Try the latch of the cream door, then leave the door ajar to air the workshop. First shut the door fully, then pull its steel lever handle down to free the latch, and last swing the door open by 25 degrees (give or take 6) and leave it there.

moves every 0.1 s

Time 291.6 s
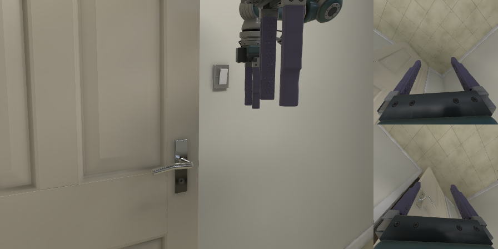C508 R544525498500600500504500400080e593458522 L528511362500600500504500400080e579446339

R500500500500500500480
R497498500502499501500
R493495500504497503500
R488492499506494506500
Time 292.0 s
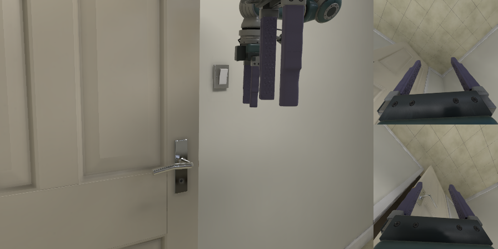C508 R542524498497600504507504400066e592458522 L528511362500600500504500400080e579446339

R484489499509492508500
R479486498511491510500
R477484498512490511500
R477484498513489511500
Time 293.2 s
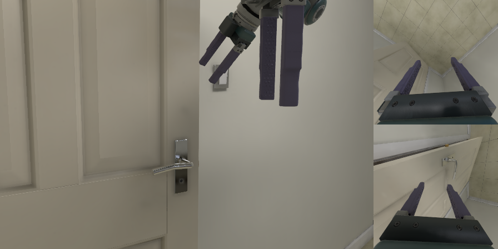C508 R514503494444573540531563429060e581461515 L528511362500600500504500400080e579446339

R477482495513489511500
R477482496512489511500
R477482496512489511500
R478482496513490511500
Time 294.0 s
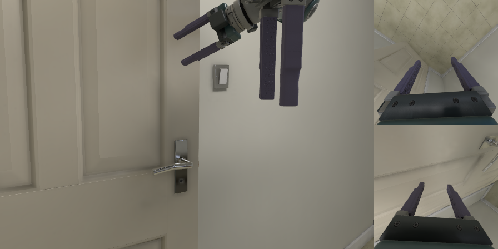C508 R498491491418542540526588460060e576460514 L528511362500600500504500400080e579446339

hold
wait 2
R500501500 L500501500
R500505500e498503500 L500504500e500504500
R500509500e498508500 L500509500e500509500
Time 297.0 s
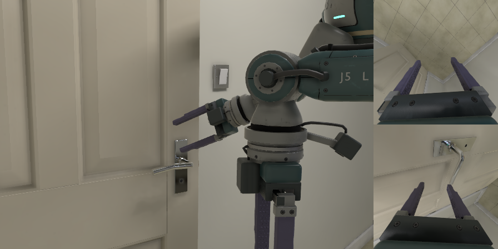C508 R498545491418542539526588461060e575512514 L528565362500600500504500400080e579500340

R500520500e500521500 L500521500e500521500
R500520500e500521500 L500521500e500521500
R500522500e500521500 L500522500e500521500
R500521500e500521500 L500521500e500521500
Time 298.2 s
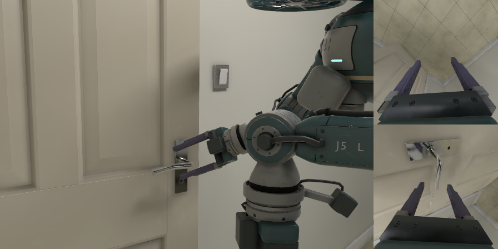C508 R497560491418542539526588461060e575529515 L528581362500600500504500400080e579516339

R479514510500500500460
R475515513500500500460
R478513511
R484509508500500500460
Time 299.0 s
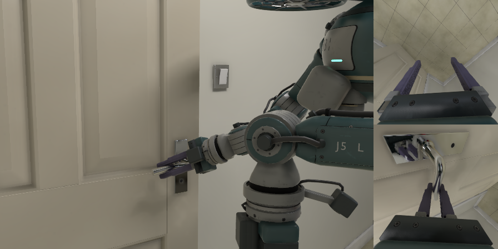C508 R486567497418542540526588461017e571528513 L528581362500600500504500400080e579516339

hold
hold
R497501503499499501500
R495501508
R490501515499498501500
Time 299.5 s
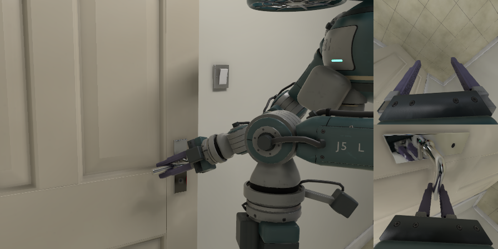C508 R485567498418542538527588462017e571527514 L528581362500600500504500400080e579516339

R486501521499496501500
R482501527499495501500
R479501530499495502500
R477501531500495502500
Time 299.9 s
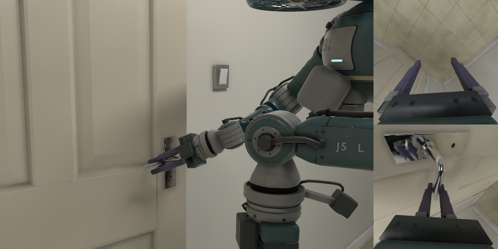C508 R478567509415542531531588464017e571522520 L528581362500600500504500400080e579516339

R478501529500495502500
R480501525499496501500
R482501521499496501500
R486501516499497501500
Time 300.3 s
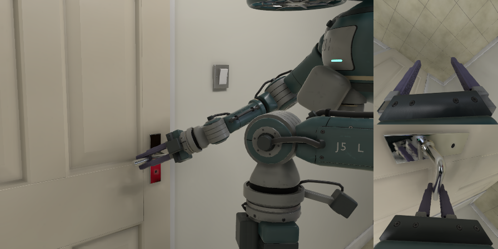C508 R469567520413542524534588467017e569518523 L528581362500600500504500400080e579516339

R489501513499498501500
R491501509499499502500
R492501509499499502500
R494501507499499502500
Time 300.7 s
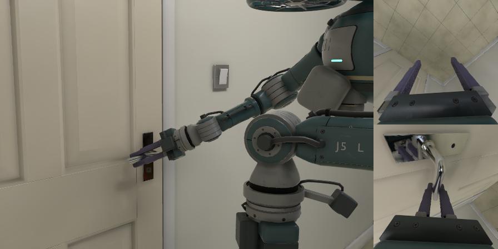C508 R465567525411542520535588469016e567517522 L528581362500600500504500400080e579516339

R493501509
R490501511499500501500
R489501512
R491501510499501501500
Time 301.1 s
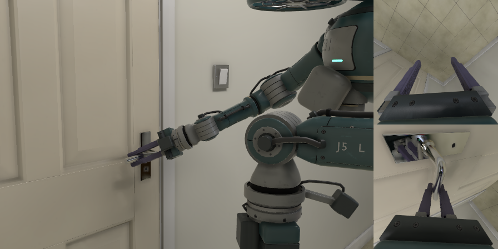C508 R462567527411542517536588469016e565517522 L528581362500600500504500400080e579516339

R494501507
R495500507
hold
hold
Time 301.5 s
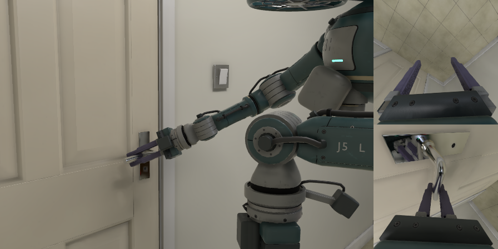C508 R462567527411542517536588469016e565516521 L529581362500600500504500400080e579516339

R498503504502502499500
R501506502506503495500
R502512503510503491500
R503517503513501488500
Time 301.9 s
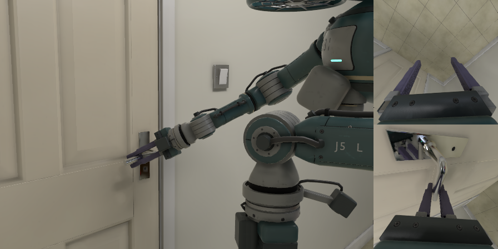C508 R463569528415548523544587478016e563514521 L528581362500600500504500400080e579516339

R505520504515501487500
R506520505515501487500
R507520507516501486500
R508520508516501486500
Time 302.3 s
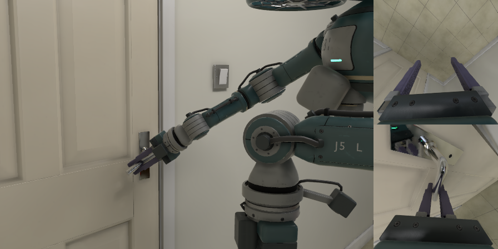C508 R464574530426557534560580496016e557513518 L528581362500600500504500400080e579516339

R509519509516501486500
R510518510515501486500
R511517511514501487500
R511516510513502488500
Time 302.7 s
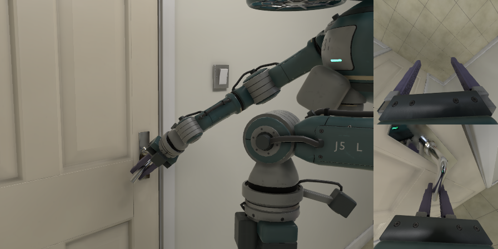C508 R466579532436562546573567511016e553513511 L528581362500600500504500400080e579516339

R512513508510502491500
R513510503506502494500
R516508495502503498500
R520507487499504500500
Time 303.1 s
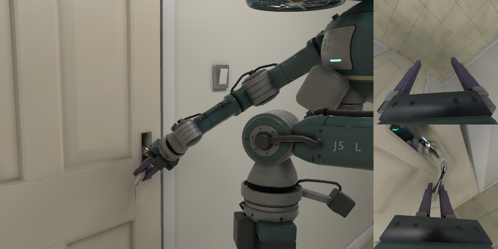C508 R469580530441562552577563513016e552514508 L528581362500600500504500400080e579516339

R523504478494506505500e510501515
R524501470489507510500
R525499464487507512500
R525498462487507513500
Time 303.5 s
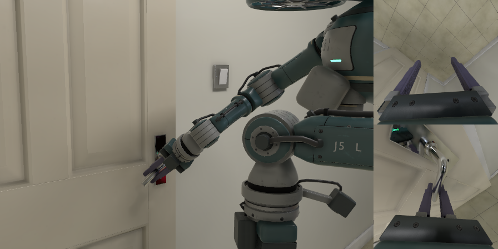C508 R478576516436560549567574496016e556514514 L528581362500600500504500400080e579517339

R523497461487507514500
R522496460488508514500
R521496459488508514500
R521495458489507515500
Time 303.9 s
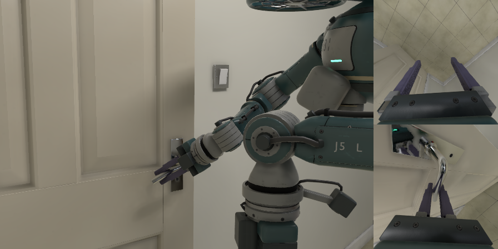C508 R486572500430553548549584478016e559519513 L528581362500600500504500400080e579517339

R520496457490507514500e502515480
R519497457491508512500
R517498458492508511500
R516498460493507509500
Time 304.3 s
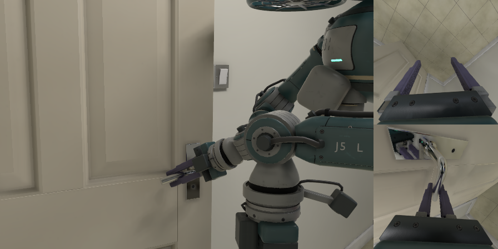C508 R494569483428547551532588465016e559525503 L528581362500600500504500400080e579516339

R513499464495506508500
R510500470496505507500
R506500477496504506500
R504500483496503506500
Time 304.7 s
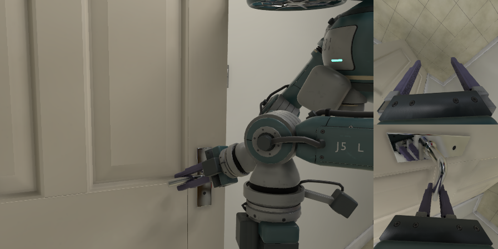C508 R499567472428543554523589460016e560529491 L528581362500600500504500400080e579516339

R502500488497502506500
R500500492497502505500
R499500496
hold
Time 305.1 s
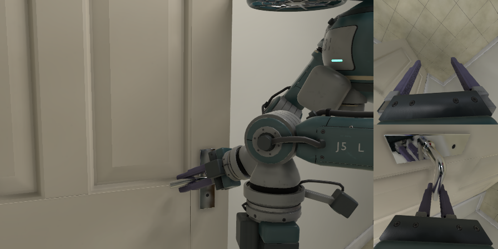C508 R499567469428542555520589458016e560530488 L528581362500600500504500400080e579516339

hold
R499500500500500500500
hold
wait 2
R500500500500500500500
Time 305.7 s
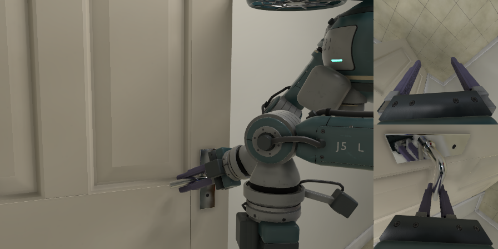C508 R499567469428543554521588458016e560530488 L528581362500600500504500400080e579516339

hold
hold
hold
R499500500500501501540
R499500500499501503540
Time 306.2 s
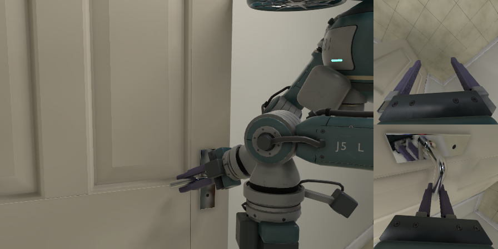C508 R499567469428543554522588458017e560530488 L528581362500600500504500400080e579516339

R498500500498501504540
R499500500498501503539
R500499498499500502500
R500498495500499502500
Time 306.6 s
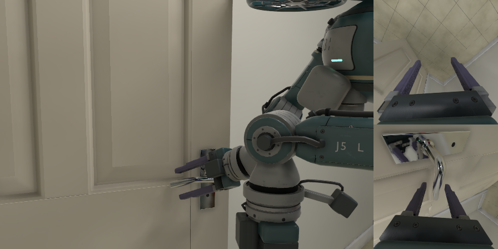C508 R499567468426541554518588457053e560530488 L528581362500600500504500400080e579516339

R501497492500497501500
R502495486499496501500
R503493479498494502500
R505492469497492503500
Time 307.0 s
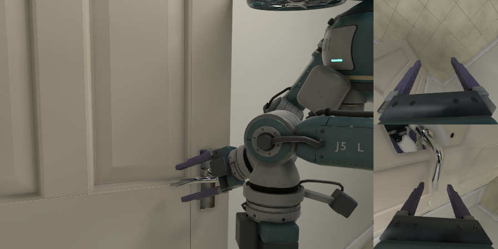C508 R500564461422540547519588456060e560530486 L528581362500600500504500400080e579516339

R506492461496490502500
R507494456495489502500
R508494454494488502500
R508496459494490501500e500499485
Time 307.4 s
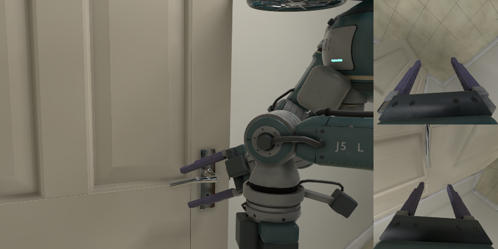C508 R503562443414541531524585453060e562531480 L528581362500600500504500400080e579516339

R506497470496493501500
R503498483498496500500
R501500494499498500500
hold
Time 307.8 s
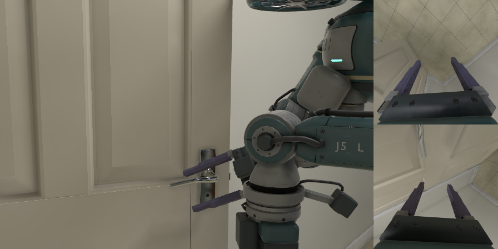C508 R504561437413541526525584452060e561531476 L528581362500600500504500400080e579516339

hold
hold
hold
hold
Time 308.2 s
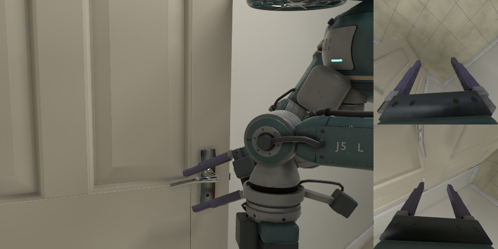C508 R504561437413541526525584452060e561531477 L528581362500600500504500400080e579516339

hold
hold
hold
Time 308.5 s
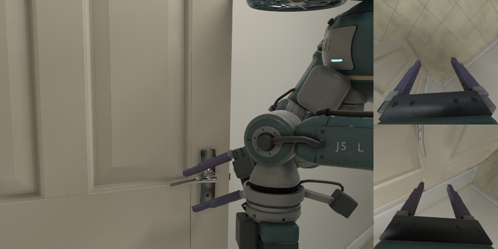C508 R504561437413541526525584452060e561531477 L528581362500600500504500400080e579516339

hold
hold
hold
hold
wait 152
done
